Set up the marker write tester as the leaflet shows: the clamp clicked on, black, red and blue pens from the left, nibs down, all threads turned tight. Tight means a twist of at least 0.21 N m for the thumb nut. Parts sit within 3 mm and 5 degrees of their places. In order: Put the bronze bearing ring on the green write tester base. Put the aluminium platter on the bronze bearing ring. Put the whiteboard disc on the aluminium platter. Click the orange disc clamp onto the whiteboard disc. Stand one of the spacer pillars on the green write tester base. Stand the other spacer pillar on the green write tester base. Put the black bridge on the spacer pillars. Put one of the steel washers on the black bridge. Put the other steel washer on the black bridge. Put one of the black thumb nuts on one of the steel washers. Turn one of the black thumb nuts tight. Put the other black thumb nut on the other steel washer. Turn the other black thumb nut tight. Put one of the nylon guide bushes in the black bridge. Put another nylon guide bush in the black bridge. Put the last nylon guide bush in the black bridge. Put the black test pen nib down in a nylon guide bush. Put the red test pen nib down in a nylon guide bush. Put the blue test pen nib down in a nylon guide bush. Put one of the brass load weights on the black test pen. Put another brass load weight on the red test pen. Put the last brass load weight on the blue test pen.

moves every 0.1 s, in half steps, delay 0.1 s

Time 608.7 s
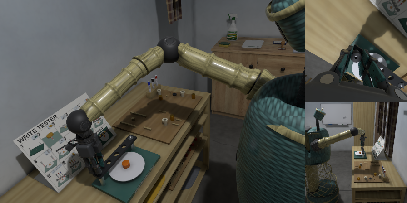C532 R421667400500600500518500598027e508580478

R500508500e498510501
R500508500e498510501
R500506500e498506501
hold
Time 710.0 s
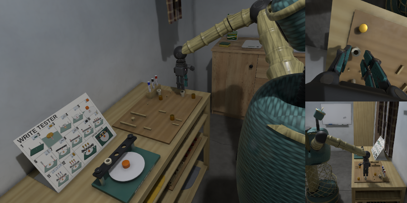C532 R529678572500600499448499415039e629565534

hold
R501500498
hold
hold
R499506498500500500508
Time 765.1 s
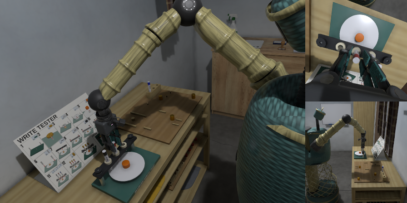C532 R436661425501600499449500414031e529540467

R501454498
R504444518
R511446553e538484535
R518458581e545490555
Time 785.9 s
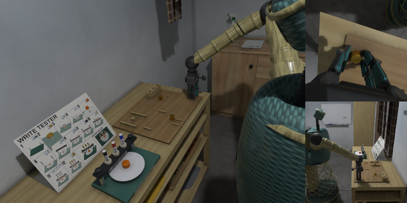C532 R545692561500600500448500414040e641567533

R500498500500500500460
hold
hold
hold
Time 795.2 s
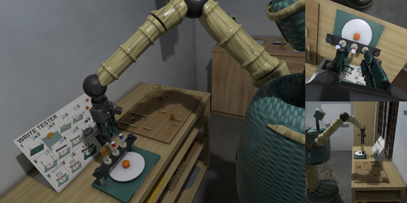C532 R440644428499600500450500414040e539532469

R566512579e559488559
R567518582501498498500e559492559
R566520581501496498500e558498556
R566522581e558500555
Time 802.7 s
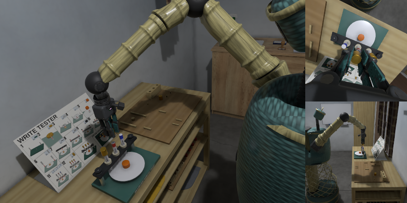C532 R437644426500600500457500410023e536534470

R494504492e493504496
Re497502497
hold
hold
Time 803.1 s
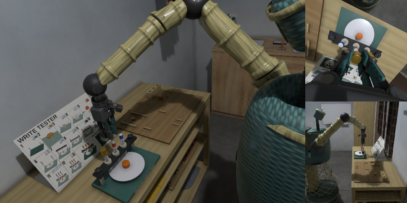C532 R436644425500600500457500410023e535535469

R502502501
R502506499
R502510499
R502510501
R502510501
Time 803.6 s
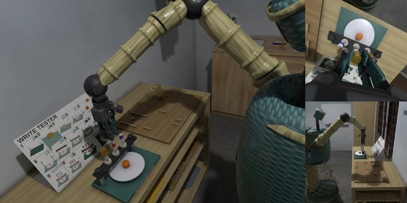C532 R437646425500600500457500410023e535535469

R500508500
R500508500
R500510500
R501510498
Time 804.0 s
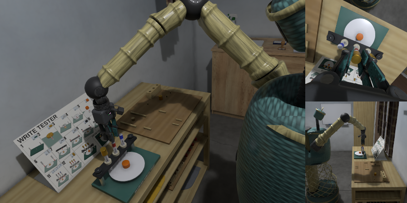C532 R437648425500600500457500410023e534535469

R501510498
R500510500
R500510500
R500508500
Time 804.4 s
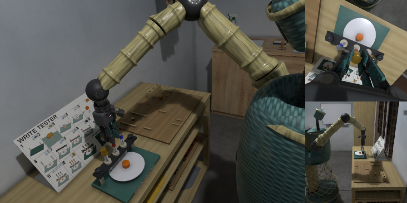C532 R437650425500600500457500410023e533536469

R501508498
R501510498
R500510500
R498508501
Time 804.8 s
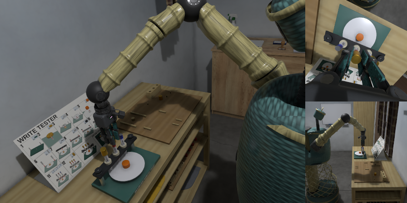C532 R437653425500600500457500410023e532537468

R496508501
R496508499
R498508499
R501506498
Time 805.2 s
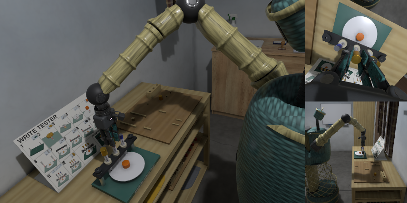C532 R436655425500600500457500410023e531538468

R502506499
R500506500
R500504500
hold
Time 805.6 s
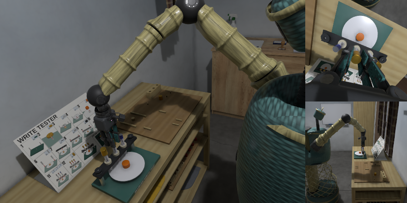C532 R436656425500600500457500410023e531538468

hold
hold
R500502500500500500517
hold
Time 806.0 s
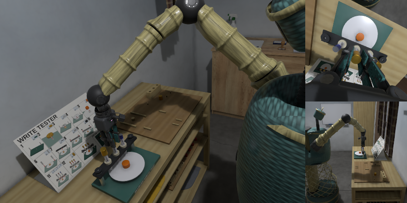C532 R436656425500600500457500410023e531538468

hold
hold
R501498498
R501492498
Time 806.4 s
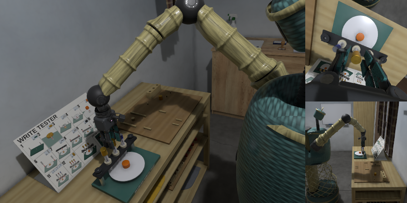C532 R436656425500600500457500410041e531538468

R500482500
R501464502e514492510
R504450509
R513450537
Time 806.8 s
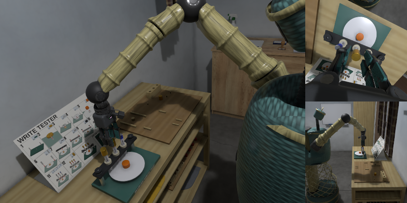C532 R436651426500600500457500410041e532537469

R525462569500504500500
R534478592498506499500e552490555
R540492601500506500500e554498562
R539502603501508498500e551500559
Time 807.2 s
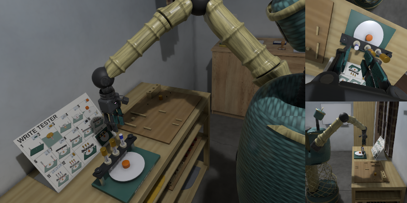C532 R442644441499600500455499411041e542533477

R540506601501508498500e548502554
R538510601500508500500e548504552
R539516603502508501500e547508550
R539516603502508499500e545510549
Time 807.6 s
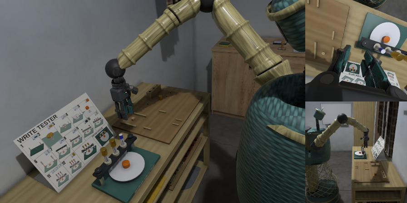C532 R452647466499600500449499414041e556535492

R538516601501510498500e544512547
R538520601500510500500e544514545
R540522601502508501500e545516543
R540522601502508501500e543518542
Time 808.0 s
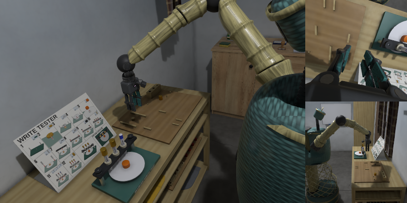C532 R460651488500600500443499418041e566538503

R538522601501510498500e539518541
R538524601501510498500e537520539
R538526601502510501500e538522537
R538526599502510501500e538524537
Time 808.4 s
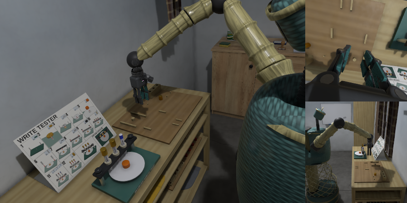C532 R467656508500600499438499422041e572541510

R538526599502510501500e534526536
R538528599501508498500e533528533
R539528597501508498500e531530533
R538530599502508501500e529530532
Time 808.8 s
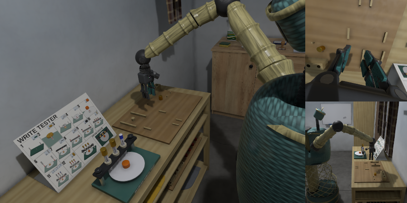C532 R475662529500600499433499426041e580547518

R536530598502508501500e527530530
R535530594502508501500e523532529
R536532590502508501500e522534526
R533532581500506500500e517532523
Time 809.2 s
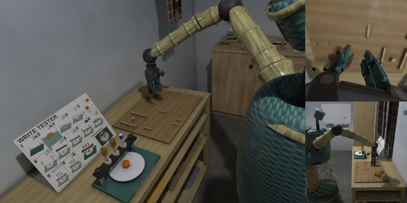C532 R483668551500600499428499430041e587555525

R527530571501506498500e511532521
R521526555502504499500
R516528541502502501500
R511524528
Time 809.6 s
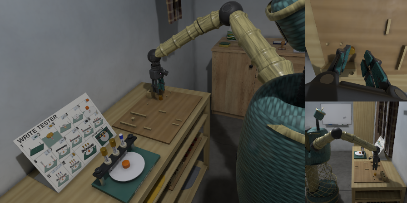C532 R489676566500600499426500433041e590563531

R506522516
R502514507
R499506502
R501502498
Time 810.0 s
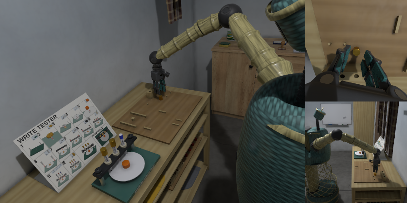C532 R490679569500600500426500433041e589565532

R501500498
hold
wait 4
R499498498
hold
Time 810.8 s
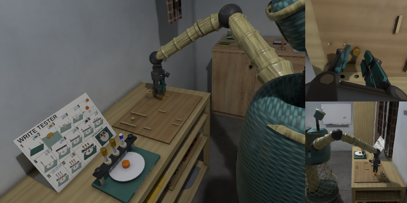C532 R490680569500600500426500433041e589565532

hold
hold
R501504498
R499512498
R498526499
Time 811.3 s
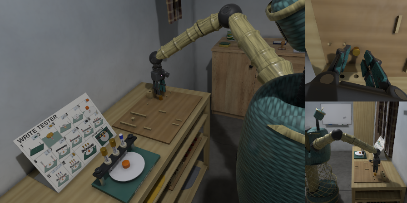C532 R490680568500600500426500433041e589565532

R498536499
R499538498
R501532498e492516506
R501524498e496516507
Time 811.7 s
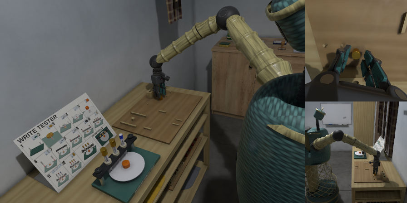C532 R489688568500600500426500433041e586568533

R500518500e497512505
R500512500500502500500e498506501
R501506498
hold
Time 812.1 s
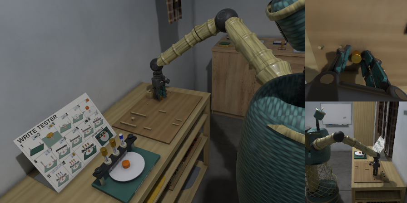C532 R490691568500600500426500433041e585570533

hold
hold
R498498499500500500460
hold
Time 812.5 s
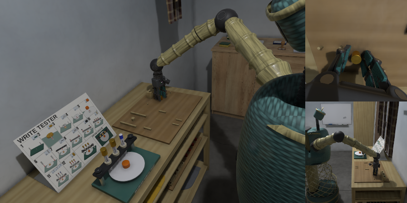C532 R490692568500600500425500433040e585570533

hold
R501500498
R501496498
R501488498
R499472496
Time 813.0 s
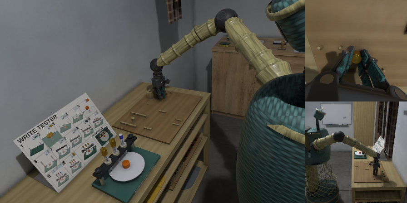C532 R490691568500600500425500433023e585570533

R497454489
R489442470e510468486
R481438447500498500500e505462481
R474440427e496456474
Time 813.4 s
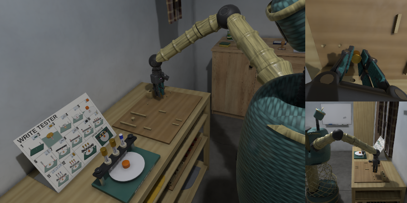C532 R488681564499600500425499433023e587565531

R468444415501498498500e487454470
R467450406501498498500e483456469
R465454404500498500500e480458468
R466458402498498499500e478460467
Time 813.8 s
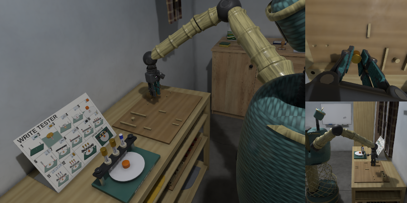C532 R482670545500600501426500432023e585555525

R466462402498496499500e474464466
R464464402e472466464
R464464402e472468464
R464466400498498499500e470468463
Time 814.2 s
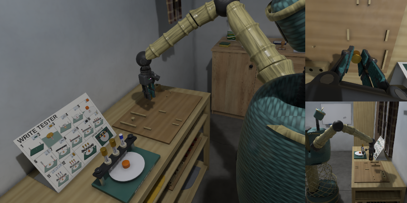C532 R473661522500600501428500431023e578545515

R464468400e467470460
R464470402500496500500e467472460
R464470400e466472458
R464470400e466474458
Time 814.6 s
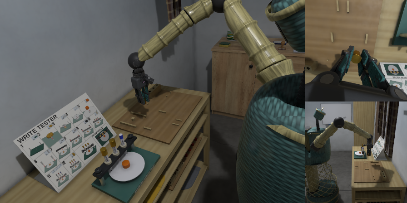C532 R467655503500600501429501429023e572540508

R464472400498498501500
R465474398498496501500
R465474398e461480451
R463474397500498500500e459482452
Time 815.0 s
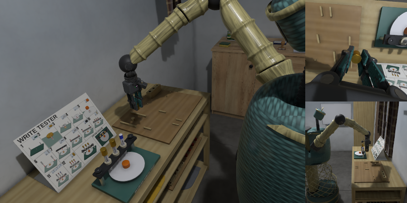C532 R458649478500600500431500428023e562533495

R465476398e459484450
R466480400498498499500e459486450
R466482402e459490450
R466486408500498500500e461494452
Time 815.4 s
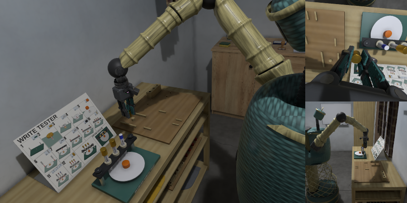C532 R451645459500600500431500427023e555531487

R471492420500498500500
R478494432
R481498445498498501500
R484500457
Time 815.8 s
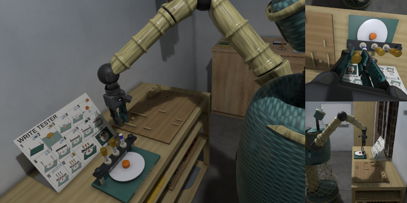C532 R445643441500600500432500426023e546529475

R489502470
R495504480
R497504489
hold
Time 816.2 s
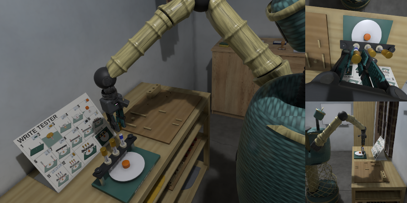C532 R444644437500600500433500426023e543529472

hold
R500500500
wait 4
R502500501
hold
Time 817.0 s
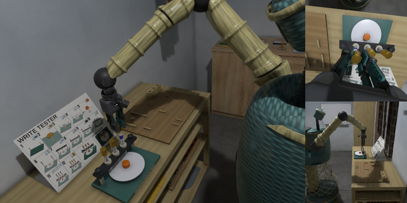C532 R443644437500600500433500426023e543530472

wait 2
R500502500
R499506504
R499508504e496506507
R499508502e496506507
